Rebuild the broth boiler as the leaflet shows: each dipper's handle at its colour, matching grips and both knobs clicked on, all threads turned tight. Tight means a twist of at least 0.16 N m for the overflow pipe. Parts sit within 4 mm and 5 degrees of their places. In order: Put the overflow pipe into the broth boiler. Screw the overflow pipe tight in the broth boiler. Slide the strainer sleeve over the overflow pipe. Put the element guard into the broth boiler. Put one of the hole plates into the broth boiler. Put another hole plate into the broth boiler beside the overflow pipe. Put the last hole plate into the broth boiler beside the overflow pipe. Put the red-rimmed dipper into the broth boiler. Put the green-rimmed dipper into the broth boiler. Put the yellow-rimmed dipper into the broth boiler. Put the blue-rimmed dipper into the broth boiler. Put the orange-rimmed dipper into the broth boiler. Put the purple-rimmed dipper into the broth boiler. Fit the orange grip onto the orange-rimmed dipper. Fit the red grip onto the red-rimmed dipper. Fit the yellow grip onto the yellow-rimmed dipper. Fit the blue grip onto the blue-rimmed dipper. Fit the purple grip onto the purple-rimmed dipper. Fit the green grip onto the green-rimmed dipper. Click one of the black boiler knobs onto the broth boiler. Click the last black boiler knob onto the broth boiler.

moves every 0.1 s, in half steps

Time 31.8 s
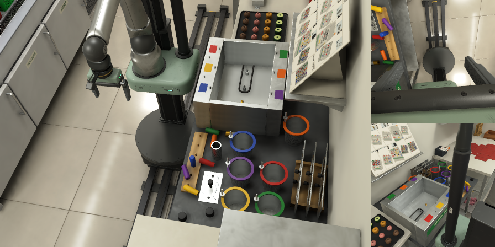C553 R406772489500600500402500521110e420707578

hold
B505500500
B518500500
B534500500
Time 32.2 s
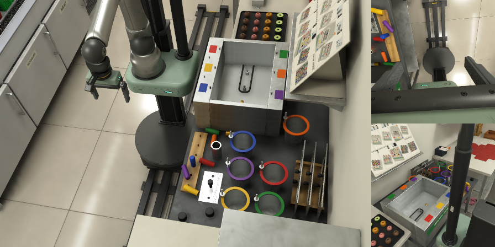C553 R405772484500600500402500521110e419707575

B546500500
B550499500
B546499500
B535500500
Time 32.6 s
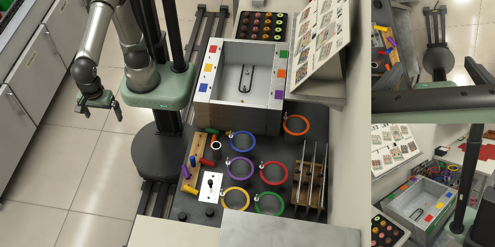C553 R400772463500600500402500521110e415707555

B518500500
hold
hold
hold
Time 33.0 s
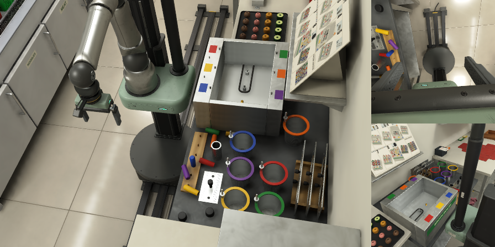C553 R400772461500600500402500521110e414707550

hold
hold
hold
R520512506500500500460
R544526513500500500460
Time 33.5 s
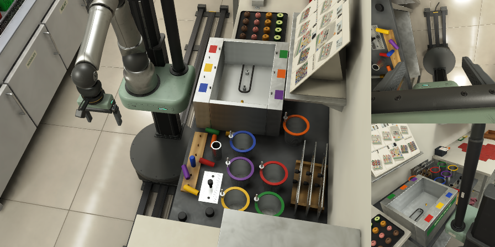C553 R402774462500600500402500521086e414707551

R571540517500504497463
R589550521500512492500
R602556526501522484500
R606558527503532477500
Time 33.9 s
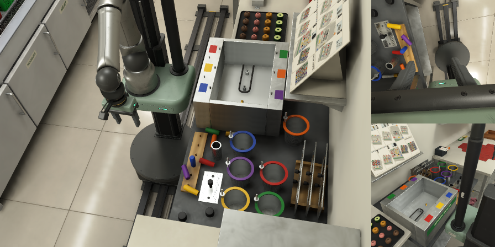C553 R423785467508600500406508533064e415706555

R609558527507538473500
R609558527510542470500
R610558526513544467500
R609556527516546465500
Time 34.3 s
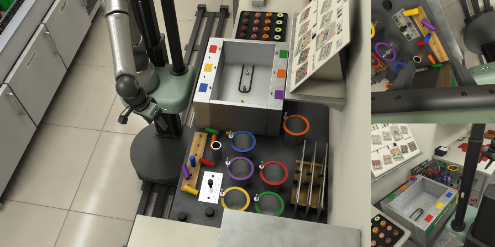C553 R447798473531595502425523562064e416706554

R607556528518546465500
R605558528521546465500
R602558531524544465500
R599558534527542465500
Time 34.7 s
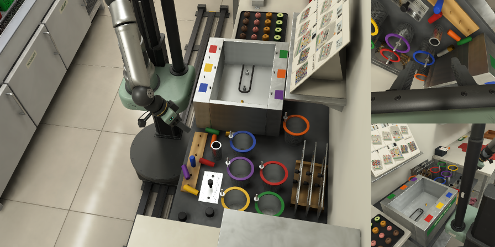C553 R469811480555584503457526587064e419707549

R592560535530540467500
R588562537531536469500
R582564542531532469500
R575568547530530470500
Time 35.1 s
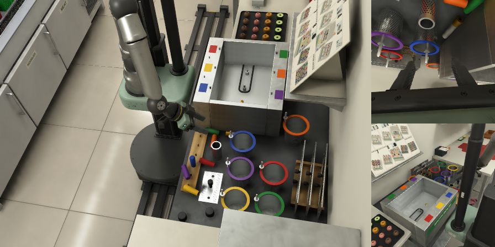C553 R488825489573568504486510599064e425711537

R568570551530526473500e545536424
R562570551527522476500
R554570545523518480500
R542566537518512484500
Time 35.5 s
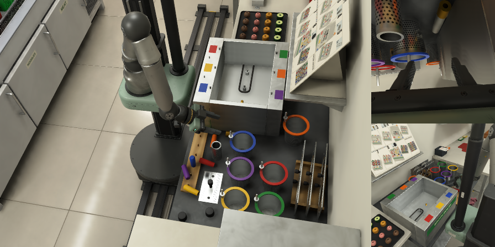C553 R501840499584555503502491600064e435720520

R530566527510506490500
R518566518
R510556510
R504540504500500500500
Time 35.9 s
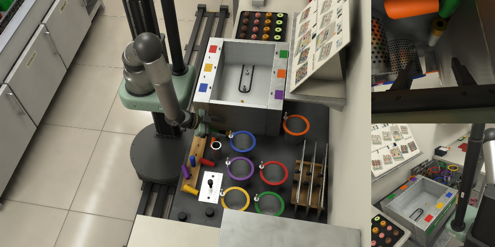C553 R505853503585552503503489599064e443732507

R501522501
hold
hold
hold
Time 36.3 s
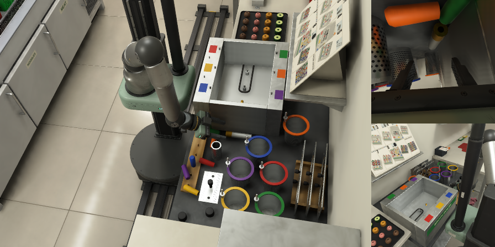C553 R505855503585552503503488599064e445735505

hold
hold
hold
R508522503
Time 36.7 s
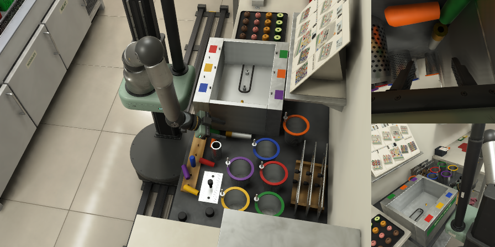C553 R505855503585552503503489599064e445735505

R518544507
R521552507
R514544506
R508534503
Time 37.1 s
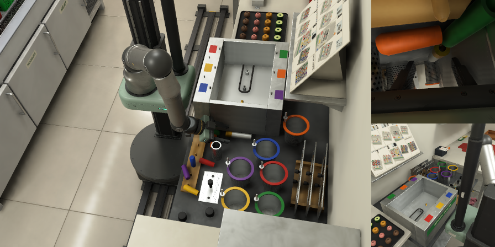C553 R509866504585552504503488599064e451744499

R503526503
R501520501
R500518500
R500512500
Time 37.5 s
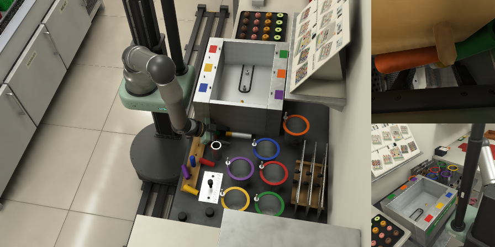C553 R509870504585552504503488599064e453749496

hold
hold
hold
R500500500500500500460
R500500500500500500460
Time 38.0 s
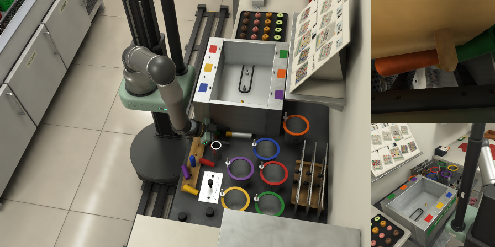C553 R509870504585552504503488599052e453750496

R499500499500500500460
R499500499500500500472
hold
hold
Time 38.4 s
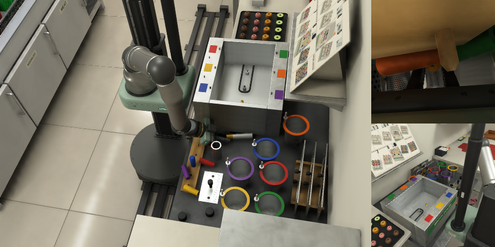C553 R509870504585552504503488599028e453750496

R500494500
R499482499
R497474500
R497474500
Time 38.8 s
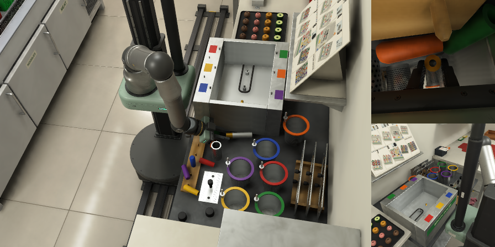C553 R509866504585552503503488599028e452746498

R500482500
R500492500
hold
hold
R500472489e492476517
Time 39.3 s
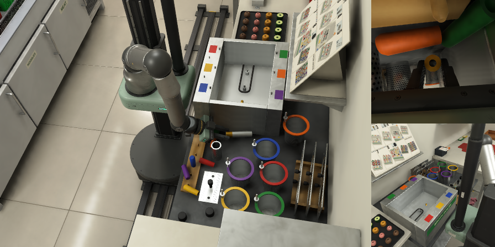C553 R509865504585552504503488599028e451744499

R500442475497498500500e475446537
R497420463487492507500e462420564
R497408458477484514500
R496400459469476520500
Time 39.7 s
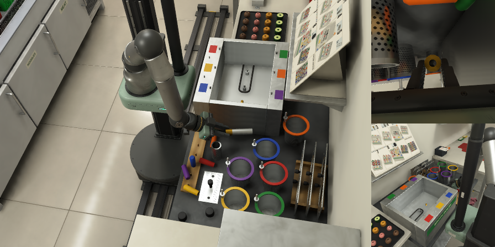C553 R508849497582557504497497600028e443728512

R496398462463472525500
R496394476462468527500
R496390493462462527500
R497390514463458528500
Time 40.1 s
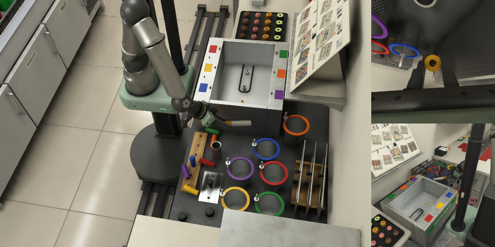C553 R507826492568574504470522593028e433713536

R501392533466458528500
R507400555472460525500
R514416574476464524500
R525450591472466525500
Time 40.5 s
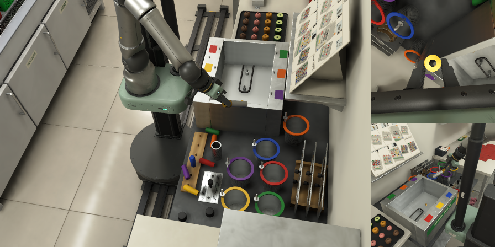C553 R509804502550586503440532573028e424707556

R535486600465468524500
R537516596460468525500
R534532588458466528500
R534538576458464528500
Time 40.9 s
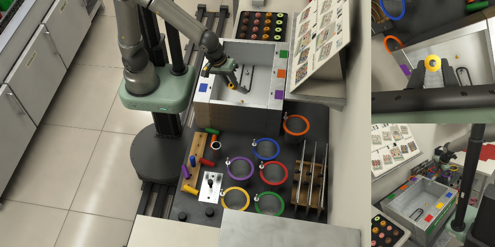C553 R516805523533594487418535545028e424706562

R532538572458464531500
R530538569460464534500
R531542568462466535500
R525550559466470534500e596526500
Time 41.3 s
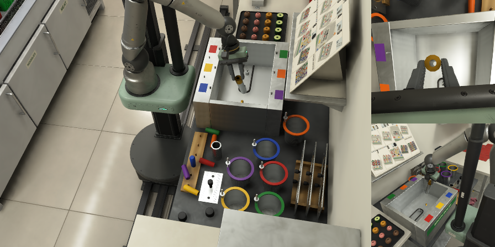C553 R523814539515592465403520511028e439709559

R521558550473474530500e595532507
R514560534483482523500
R508558520492490514500
R504550510496494507500
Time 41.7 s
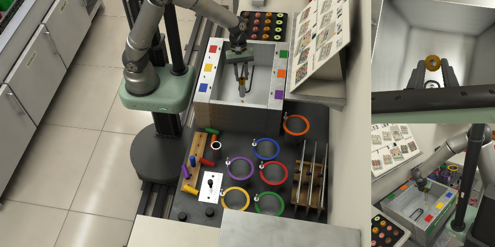C553 R527827547505588453400503495028e457716560

R501536504
R499518501
R499504499
hold
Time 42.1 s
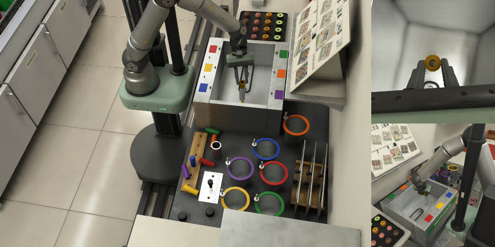C553 R527832547505588452400502494028e461718560

hold
R500512500
R499524501
R500528500
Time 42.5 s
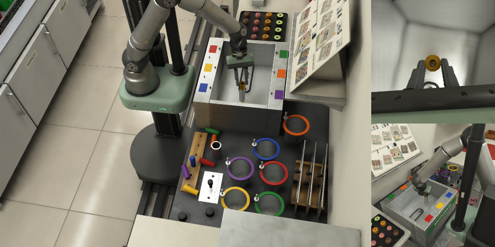C553 R527835547505588452400502494028e462719560

R500522500
R500514500
hold
hold
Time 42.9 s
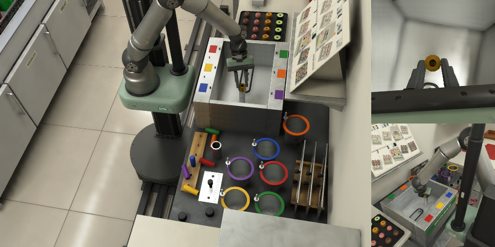C553 R527838547505588452400502494028e464720560

R500502500500500500520
hold
hold
hold
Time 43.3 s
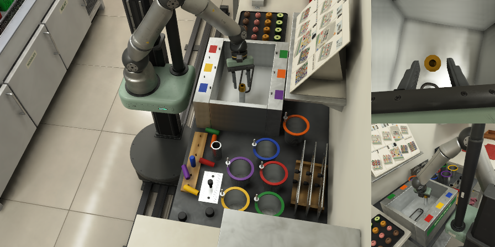C553 R527838547505588452400502494048e465720560

R500488503
R499466507499498501500
R499462507501482510500
R500480503504456524500
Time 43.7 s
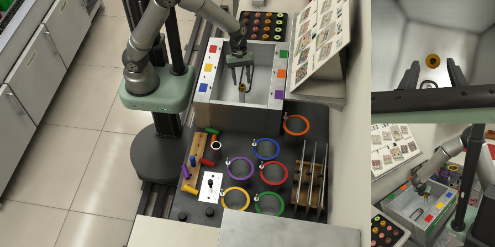C553 R527833549505588453401499488048e461718560

R501498496506436534500
R500506497506422540500
R499506499506412542500
R500506500507410541500
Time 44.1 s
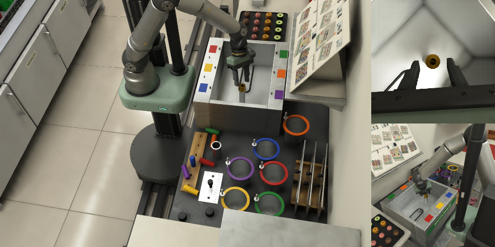C553 R527833548504591459426475437048e460718555

R501504499507410538500
R501504499508408537500
R500504500507408535500
R500504500507408533500
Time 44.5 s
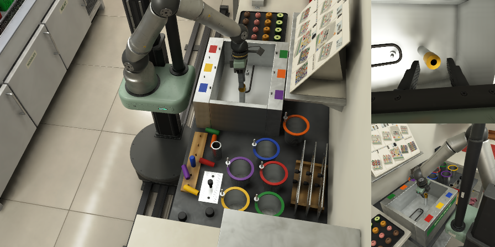C553 R527834548504594467492468406048e459719548

R500504500508406531500
R499504499508404528500
R500504500507404527500
R500504500508404525500
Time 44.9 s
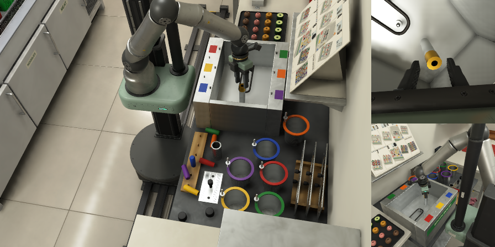C553 R527835548503597476562479425048e459721539

R500504500508404523500
R500504500508404520500e497522443
R500504500510404518500
R500504497510404516500
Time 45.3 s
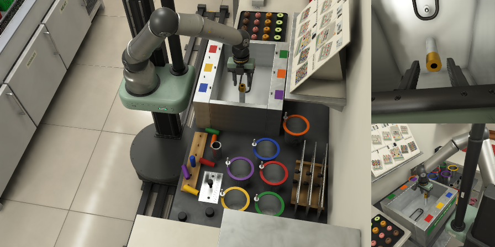C553 R527835548502599485599496486048e458726527

R500504500508402514500
R500504500510402513500
R500504500510406510500
R500504500510412507500
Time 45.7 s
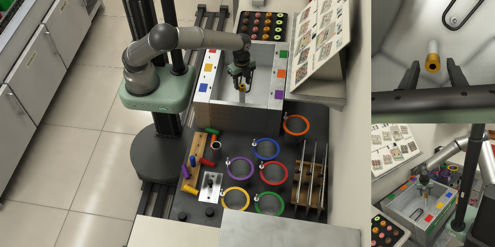C553 R527836548501600493583503555048e457733515

R500504500508422506500
R500504500507436504500e497536458
R500504500506450500500
R500506497506462500500
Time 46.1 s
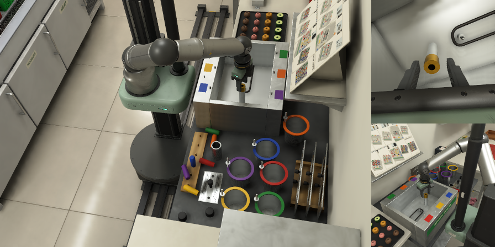C553 R527837548500600499546501589048e456740506

R500512497503476500500
R501522499
R500524497500498500500
hold
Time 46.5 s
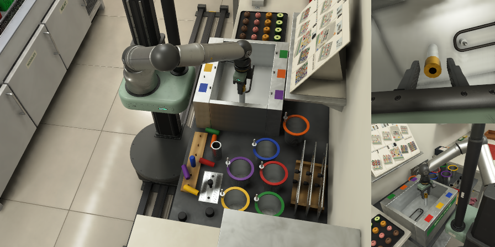C553 R527841547500600500536500593048e457743504

R500502500
hold
R500500500
R499500499500500500460
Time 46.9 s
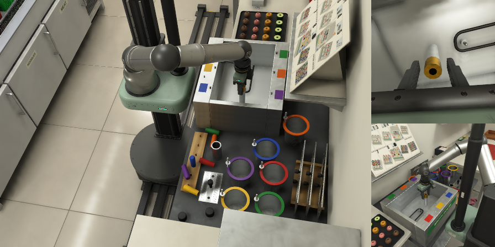C553 R527841547500600500536500593048e457743504

R500500500500500500460
R500500500500500500467
hold
R500500500500526500500
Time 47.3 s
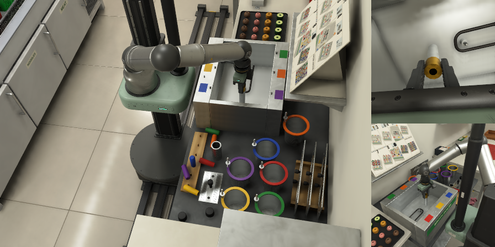C553 R527841547500600500536500593028e457743504

R500500500500570500500
R500500500500598500500
R500500500500606500500
R500500500500608500500
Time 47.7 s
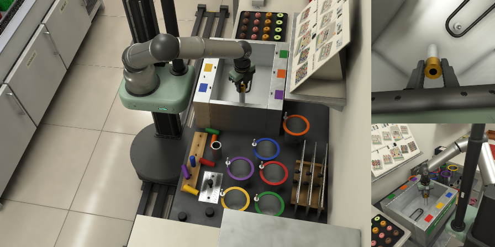C553 R527841547500600500585500552028e458736511

R500500500500610500500e501472538
R499500499500610500500
R499500499500610500500
R499500499500610500500
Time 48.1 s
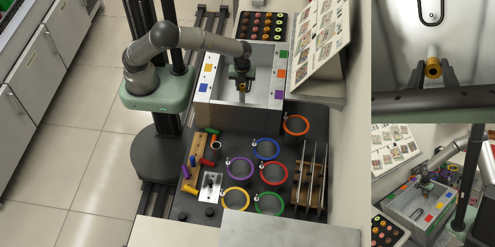C553 R527841547500600500596500473028e458730520

R499500499500610500500
R499500499500608500500
R499498499500608500500
R497498500499608501500
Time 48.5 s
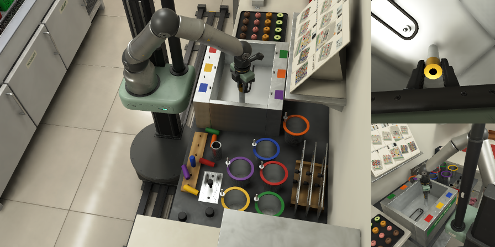C553 R527841547501600500545500410028e459725530

R497498500500608503500
R497498500501610501500
R497498500500610500500
R497498500501608501500
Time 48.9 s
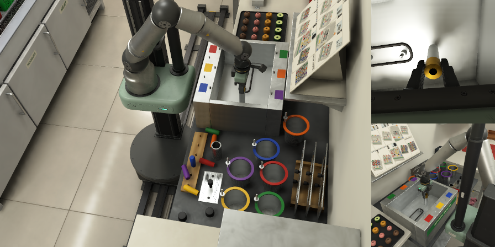C553 R527841547501600500464500407028e460722538

R497498500501608501500
R499498501501608501500
R499498501501608501500
R499498501500610500500
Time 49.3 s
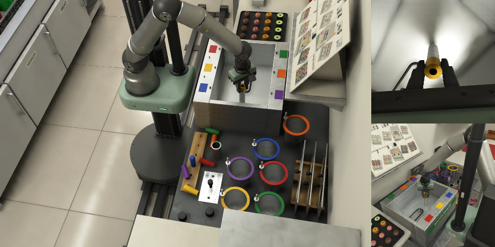C553 R527841547500600500407500463028e461721546

R499498501500610500500
R499498501500608500500
R499498501500608500500
R499498501500608500500
